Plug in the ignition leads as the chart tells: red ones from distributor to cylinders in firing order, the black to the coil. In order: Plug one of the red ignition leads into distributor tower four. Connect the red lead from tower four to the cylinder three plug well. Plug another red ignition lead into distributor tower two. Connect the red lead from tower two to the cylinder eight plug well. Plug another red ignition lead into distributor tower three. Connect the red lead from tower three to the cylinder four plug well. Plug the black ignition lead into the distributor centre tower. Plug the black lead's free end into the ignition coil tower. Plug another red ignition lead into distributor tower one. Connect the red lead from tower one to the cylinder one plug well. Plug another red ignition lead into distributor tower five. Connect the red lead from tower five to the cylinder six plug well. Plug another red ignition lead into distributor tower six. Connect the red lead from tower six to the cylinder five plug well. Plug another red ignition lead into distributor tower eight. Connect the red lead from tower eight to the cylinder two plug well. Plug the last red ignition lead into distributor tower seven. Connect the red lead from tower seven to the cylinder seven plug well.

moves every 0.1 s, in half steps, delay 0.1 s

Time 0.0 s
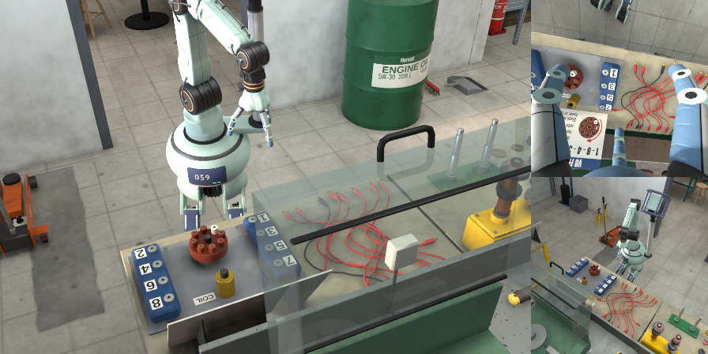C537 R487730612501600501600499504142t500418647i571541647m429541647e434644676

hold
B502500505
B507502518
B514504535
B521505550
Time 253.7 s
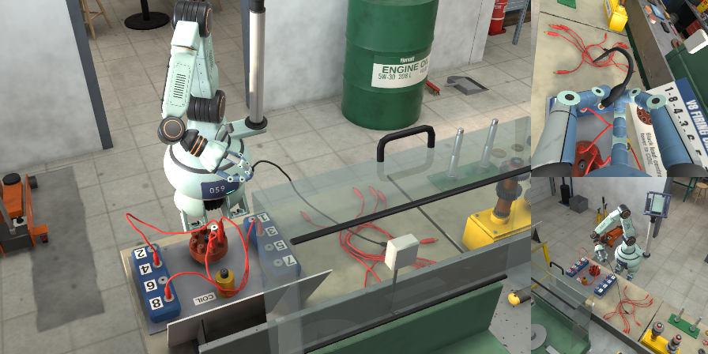C537 R479738564584553487485500401007t500477646i507504644m497502646e443649638

R388554495502506506500t501529483
R390560495502506502500t501530483
R396570493500506498500t501530483
R406582494498504494500t501530483
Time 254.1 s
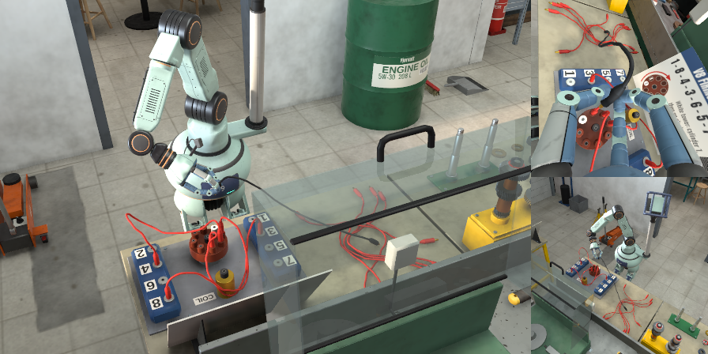C537 R455751563582555483480500402007t500477646i507504644m497502646e434653628

R424598492497502486500t501530482
R447604490497500482500t501530482
R493596488497500484500t501530482
R535574488497500486500t501530482
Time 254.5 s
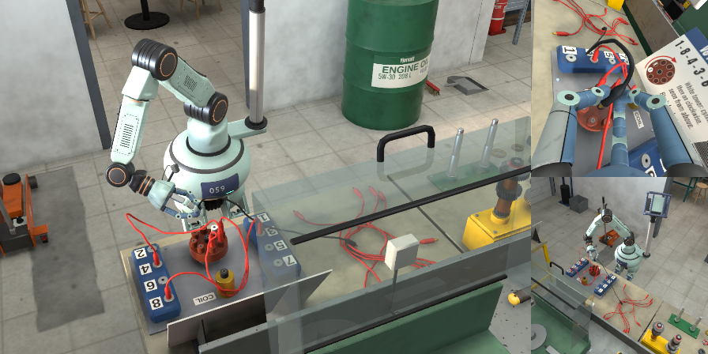C537 R441772561587545481479500402007t500477646i507504644m497502646e417667610

R552540490t501530482
R548512490t501530482
R530500495498500500500t500527486m530483472
hold
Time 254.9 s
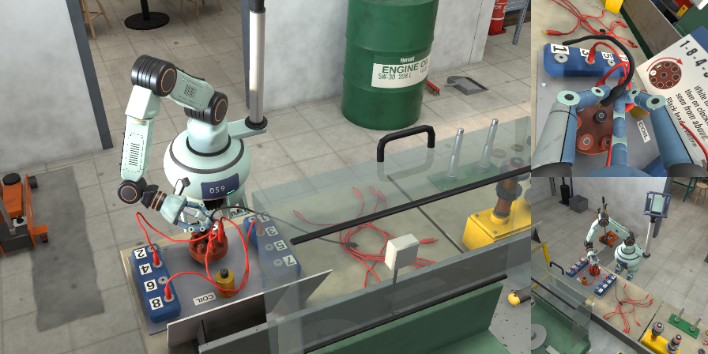C537 R450779559589541481479500402007t500477646i506504644m496502646e416676601

hold
hold
R502498500
hold
hold
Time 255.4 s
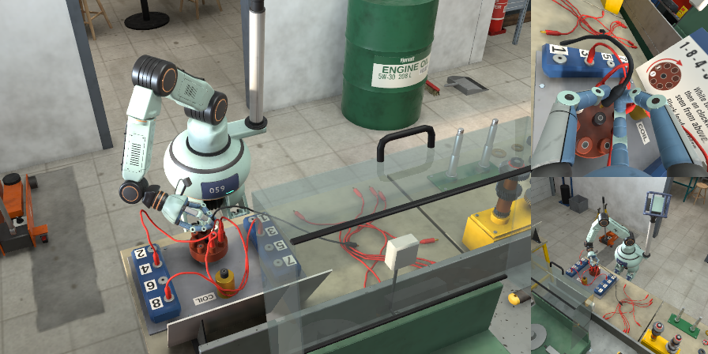C537 R451779559589541481479499402007t500477646i507504644m498502646e417676601

hold
R498504496t500523489i478487483m526484478
R492510494t500521490i481489485m523486481
R488514495t500519492i483490488m521487484
R486518495t500517492i484491488m519488485
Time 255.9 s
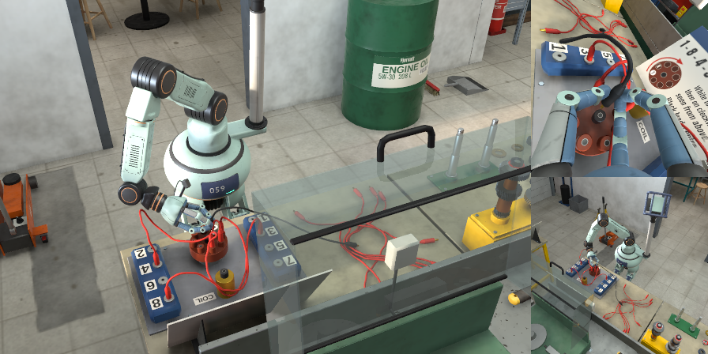C537 R450781558589540481479499402008t500477646i508504645m498503645e416677600

R490520494t500516493i484491489m517488486
R496518494i485492490m516489487
R500516494t500515494i485492491m515489488
R502512496
